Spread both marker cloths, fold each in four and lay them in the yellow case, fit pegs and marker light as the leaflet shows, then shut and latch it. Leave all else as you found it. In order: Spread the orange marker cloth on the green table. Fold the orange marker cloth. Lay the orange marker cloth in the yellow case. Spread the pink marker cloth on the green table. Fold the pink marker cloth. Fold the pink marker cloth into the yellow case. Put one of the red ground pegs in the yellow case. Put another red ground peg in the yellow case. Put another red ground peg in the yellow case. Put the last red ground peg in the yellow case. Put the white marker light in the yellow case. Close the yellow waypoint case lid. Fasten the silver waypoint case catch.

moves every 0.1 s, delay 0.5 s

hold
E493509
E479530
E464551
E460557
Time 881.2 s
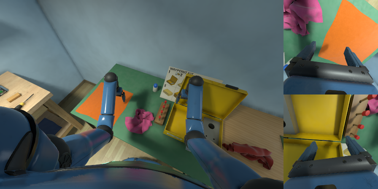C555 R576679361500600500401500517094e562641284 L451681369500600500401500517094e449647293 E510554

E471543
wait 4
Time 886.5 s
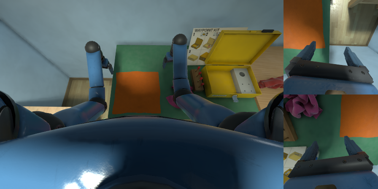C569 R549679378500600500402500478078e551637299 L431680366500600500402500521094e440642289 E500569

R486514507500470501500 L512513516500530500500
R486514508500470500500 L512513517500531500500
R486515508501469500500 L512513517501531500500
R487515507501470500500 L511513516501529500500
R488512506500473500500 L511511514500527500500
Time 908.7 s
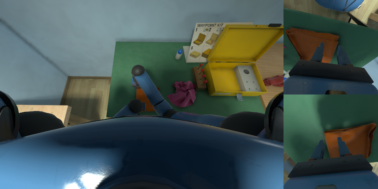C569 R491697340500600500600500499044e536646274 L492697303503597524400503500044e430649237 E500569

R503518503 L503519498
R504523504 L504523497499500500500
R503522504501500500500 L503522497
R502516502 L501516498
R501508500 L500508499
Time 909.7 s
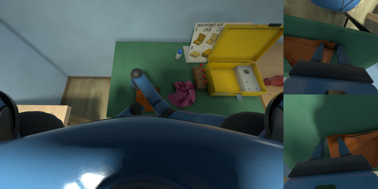C569 R490709342500600500600500500044e535646276 L490708302499597524400500500043e428649237 E500569

R500502500 L499503500
L499502499
R500503500 L499501499
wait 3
R500503499500500500460 L500501500500500501460
R500503499500500500460 L500501500500500501460
R500503500500500501460 L499501500500500500460
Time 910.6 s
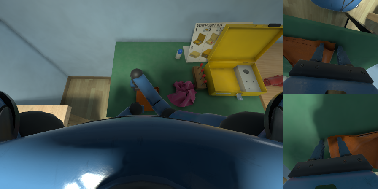C569 R490709342500600500600500500044e535646276 L490708302500597525400500500044e428649237 E500569

hold
R500503499500500501460 L499501500500500501460
L499501500499500501490
L499501500499500500494
L500501500500500500495
hold
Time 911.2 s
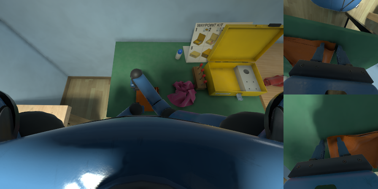C569 R490709342500600500600500500034e534646276 L490708302500597525400500499034e428649237 E500569

hold
hold
hold
hold
hold
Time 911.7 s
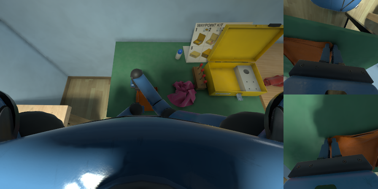C569 R490709342500600501600500500012e535646276 L490708302499597525400500499003e428649237 E500569

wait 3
R504498499 L501496501500501500500
R508491499500502500500 L503490501500502500500
R513481499501504500500 L508481501500504501500
R517473499502506499500 L510474501501506501500
R520469499503507499500 L510470502502508502500
R522466500504509500500 L509467504502509503500
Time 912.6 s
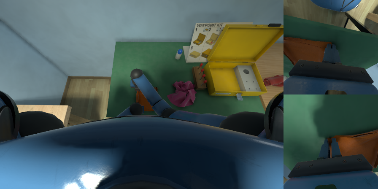C569 R490709342500600501600500500012e535646276 L490708302499597525400500500003e428649237 E500569

R524465502506514501500 L505465508504513504500
R525463504509519502500 L501463513506518506500
R525460506511522503500 L498461517508521508500
R525460507512524504500 L496460519510522509500
R522462509512524505500 L494462523509522509500
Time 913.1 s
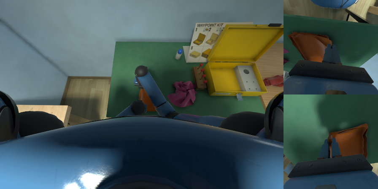C569 R500693342500600506599501488011e540648271 L495693303500596527401497513003e431650240 E500569

R518465511511523507500 L493466528508522509500
R511470515510522509500 L491470536508521509500
R505474518509521510500 L489474542507520509500
R502475520508520510500 L488475544507520508500
R501476520507519511500 L488476545507520508500
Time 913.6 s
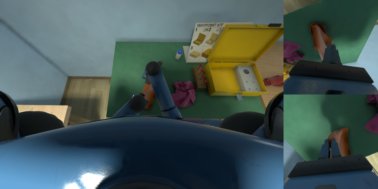C569 R512674345499597524588513453010e545650265 L494673311500592540413481545003e435650243 E500569

R501477520507519513500 L488476545507519509500
R501476520508518513500 L489476545507519509500
R501476519508518513500 L489476545507519509500
R501476519507518514500 L488476544508518509500
R501477519506516515500 L489477543508517509500
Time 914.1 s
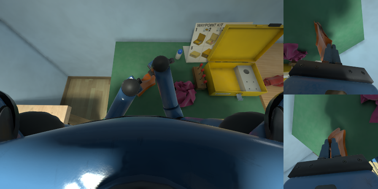C569 R516657355495590543554539425010e545649268 L487656335505586551444460573003e446651252 E500569

R501479517506514514500 L490479539507516509500
R501484513504511510500 L492484529505512507500
R500490507502507506500 L495490519504507505500
R500494503502503503500 L498495509
R500497500501501501500 L499498501501501501500
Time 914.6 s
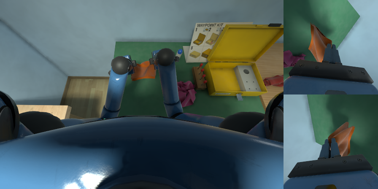C569 R517644366489581558513559420003e544648274 L481643360511579560480443580003e452649269 E500569

hold
hold
hold
hold
B500498500
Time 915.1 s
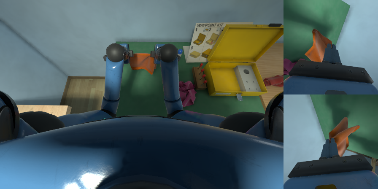C569 R517638370487577563496563422003e543647276 L478638370512577563495437578003e453647276 E500569

L500499500 B500493500
B500487500
B500482500
B500477500
B501472500
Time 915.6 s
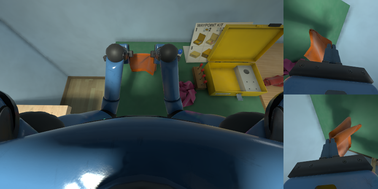C569 R517638370487577563497563422003e543647276 L478638370512577563495437578003e453647276 E500569

B501467500
B500463499
L501500500 B500459499
B501455500
B501450500
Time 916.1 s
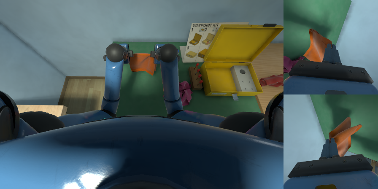C569 R517638370487577563497563422003e544647277 L478638370512577563495437578003e453647277 E500569

B500447499
B500445499
B501443500
B501440500
B500438499
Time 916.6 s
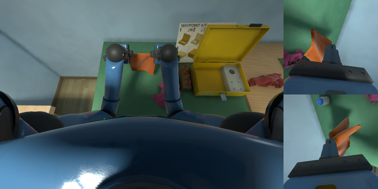C569 R517638370487577563497563422003e544647277 L478638370512577563495437578003e453647277 E500569

B500438499
B501437500
B501436500
B500436499
B500438499
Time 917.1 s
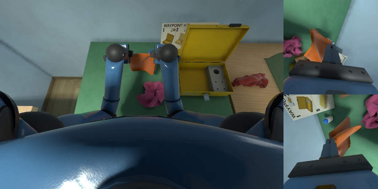C569 R517638370487577563497563422003e544647276 L478638370512577563495437578003e453647276 E500569

B501439500
B501440500
B501442499
B500445499
B500448500
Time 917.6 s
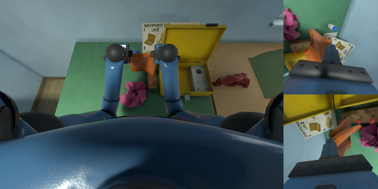C569 R517638370487577563496563422003e543647276 L478638370512577563496437578003e452647276 E500569

B500451500
B501454500
R499500500 B501459500
B501463499
B500467499
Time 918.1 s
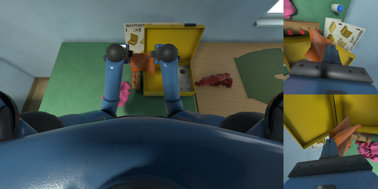C569 R517639370487577563496563422003e540647276 L478638370512577563496437578003e449647276 E500569

B500472500
B500477500
B500482500
B500487500
B500492500
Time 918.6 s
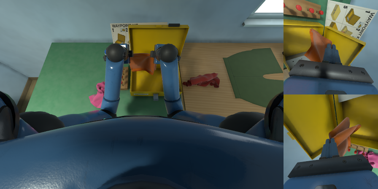C569 R517639370487577563496563422003e543647276 L478638370512577563496437578003e452647276 E500569

hold
hold
hold
hold
hold
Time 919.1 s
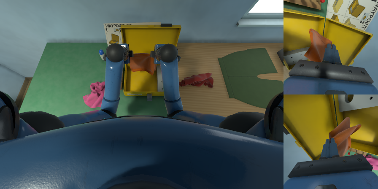C569 R517639370487577563496563422003e543647276 L478638370512577563496437578003e452647276 E500569

hold
hold
hold
R498504504498500500500 L498504505499501500500
R498510510496501499500 L497510511497501501500
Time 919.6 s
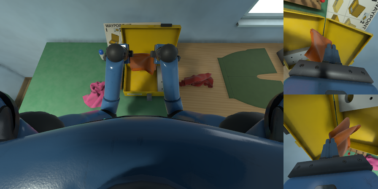C569 R517639370487577563497563422003e544647277 L478638370512577563495437578003e453647276 E500569

R497518518494501499500 L497518520494502502500
R495524524492501499500 L496525527491503502500
R494528528491502499500 L494529531490503502500
R494529527490502498500 L494530530490504502500
R495530520490502498500 L495531523490504502500
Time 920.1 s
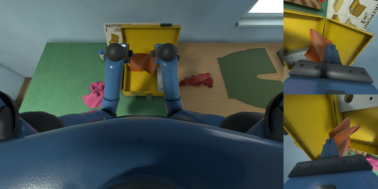C569 R517640371487578561497561421003e543647278 L478639372512578562496438578003e453647277 E500569

R497531512490501499500 L495531514491502501500
R498531500491501500500 L497531501491501501500
R499530489492501501500 L499530490492501501500
R499528480493500501500 L499528480493500501500
R499525475495500500500 L499526475494500500500
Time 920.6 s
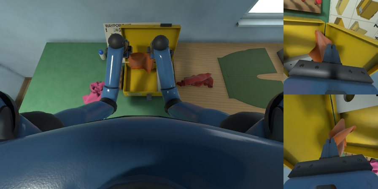C569 R514655384492588547496547412003e540642288 L475655386513588546503453588003e453642289 E500569

R498524472495500500500 L498525472495500500500
R498525470494500501500 L498524470494500500500
R498525469493500501500 L498525468493500501500
R498526468493500500500 L498526468493500501500
R498526468492500500500 L498526468493500500500
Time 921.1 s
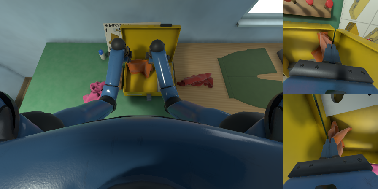C569 R513672381492594533495532406003e540641290 L474672383512594531505468595003e452641291 E500569

R499526468492500501500 L499525469492500500500
R499524471494500501500 L499524471493500501500
R498522474495500500500 L498522474495500501500
R498519478496499500500 L498519477496500500500
R499517481497499500500 L499517481497500500500
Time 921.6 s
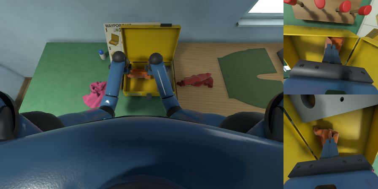C569 R512688362492598520494519402003e543647277 L472688364511598519505480598003e450647276 E500569

R499515483497500500500 L499516483498500500500
R499514485 L499514485498500500500
R500510488499500500500 L499510489
R500506492499500500500 L499507492499500500500
R500504496
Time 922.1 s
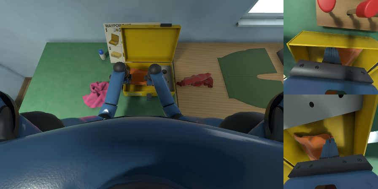C569 R511700348491599511495510401003e545649268 L472699350511599510505490599003e448649267 E500569

hold
hold
hold
R501501500500500500525 L500502499499500501524
R501500499 L500502498
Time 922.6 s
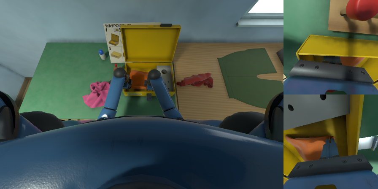C569 R511704343491599509495509401003e546650264 L472704345511599508505491599003e447650263 E500569

R501500498 L500501497
R500499497 L500499497
R500496497 L500495498
R500492497 L500492497
R500485497 L500485497
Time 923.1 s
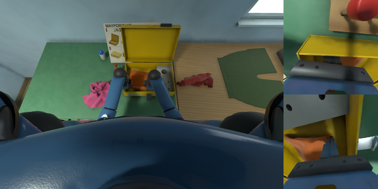C569 R511704343490599509495509401003e547650264 L472704345511599508505492600009e447650263 E500569

R500477499 L500477498501500500500
R500467502501500501500 L500467502502500499500
R500460506502500501500 L500460506503500499500
R498458508504497501500 L500458509504500499500
R496461508505492500503 L500462510505501498504
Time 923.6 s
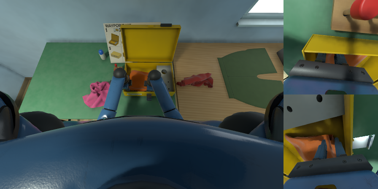C569 R511700341491599509495509401028e547650262 L472700343510599507505492600027e447650261 E500569

R491472504505483499500 L500473507504502499500
R486484499504474497500 L498485503502502500500
R483492495504468496500 L497493501502502499500
R481496493505465495500 L497498500501502499500
R480497492505465495500 L497500499501503500500
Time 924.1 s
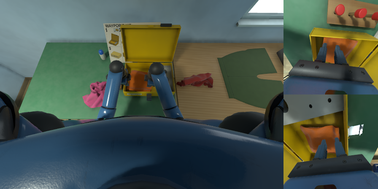C569 R510680344489598514500514401028e545649266 L471680346513598514506485599027e448650265 E500569

R481497493505465495500 L497500499
R481498493505464495500 L497499499501502500500
R481498492505464495500 L497499500501503500500
R481498492505465495500 L497500500501503500500
R481498493505465494500 L497500499501503500500
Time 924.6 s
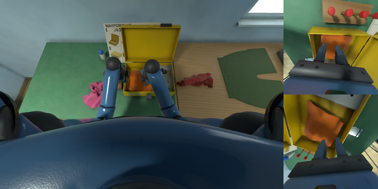C569 R500674341487598516557520420031e543649268 L470676347514598517510481598031e447650265 E500569

R480497493505464494500 L497499499501503500500
R481497493505465495500 L496499499501503500500
R483498493504470496500 L492497496502506501500
R487499494503475496500 L487494492504512502500
R492499496502484498500 L479489484507520504500
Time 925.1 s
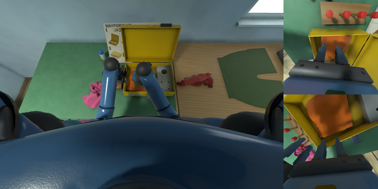C569 R490673337487598516596517478031e540648268 L468675347515597518515480597031e447650264 E500569

R496499498501492499500 L472485477510526506500
R498499499 L469487473509530511500
L470492472507531516500
L473500476504529519500
L478507480500526520500
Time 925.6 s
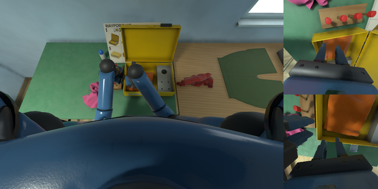C569 R482672334486598516595509530031e537648268 L462672343516596522535474590031e445651258 E500569

L485509486498519517500
L491507492498512512500
L496504496498506507500
hold
hold
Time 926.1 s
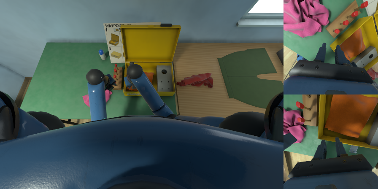C569 R481672334486598516594508532031e536648269 L448669330504596527580481557031e444651246 E500569

hold
L500500500 B500505500
B500514500
B499524500
B499532501
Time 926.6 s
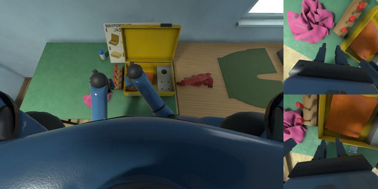C569 R481672334486598516594508532031e536648269 L444672327493597524590496544031e444651241 E500569

B499540501
B499546501
B499549500
B499550500
B499551501
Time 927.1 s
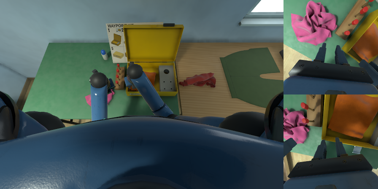C569 R481672334486598516594508532031e535648269 L444672327492597524590496544031e442651241 E500569

B498549501
B499544501
B499538501
B499531500
B499523500
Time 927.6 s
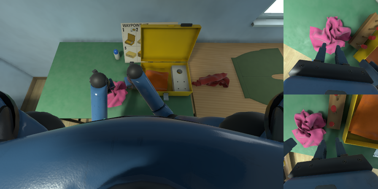C569 R481672334486598516594508532031e536648269 L444672327493597524590496544031e443651241 E500569

B500513500
hold
hold
R503505499498500499500 L503505500499500500500
R502510499495500496500 L501513499498500500500
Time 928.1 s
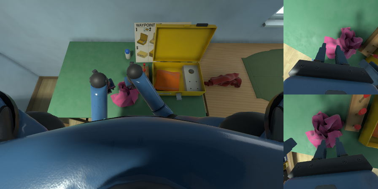C569 R482672334487598516594508532031e537648269 L445672327493597524590496544031e445651241 E500569

R501517498492500493500 L499524499497500500500
R501521498491500492500 L498532499496500500500
R502518498492500493500 L500535499495499500500
R503512499494500495500 L501534499495499500500
R503506499 L502524499497500500500
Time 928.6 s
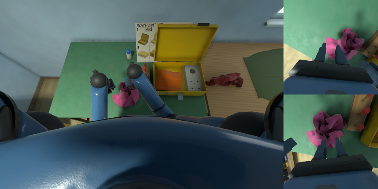C569 R481675334489599513595507532031e535647270 L444675327493597522590497544031e443651241 E500569

L501514499498500500500
R500500499 L500507499
L499503500
L500501500
hold
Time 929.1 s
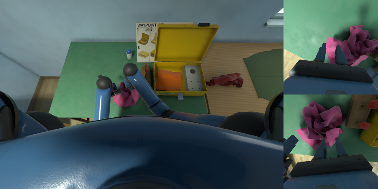C569 R483683333500600500595500532031e532646274 L445692326493599514589500545031e444651240 E500569

hold
R501508501500500500495 L499508501
R502518502 L497516503
R502526502 L497519503
R502530501500499500500 L498518502
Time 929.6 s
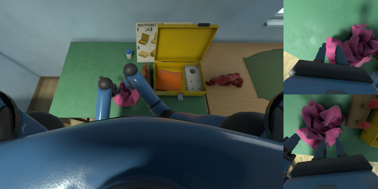C569 R483683333500600500595500532031e533646274 L445695326493599513589500545031e444651240 E500569

R501532500 L500515501
R501532500500500500500 L500512500
R500528500 L500511500
R500523499 L500511500
R500515499 L500509500
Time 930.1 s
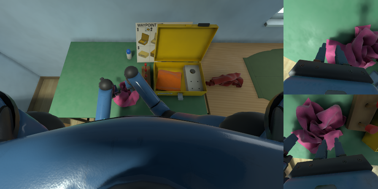C569 R484694333500600500595500532026e534646272 L444702327493599513589501545031e444651240 E500569

R500508500 L500507500
L500504499500500499500
R500502500
L500504499500500500500
hold
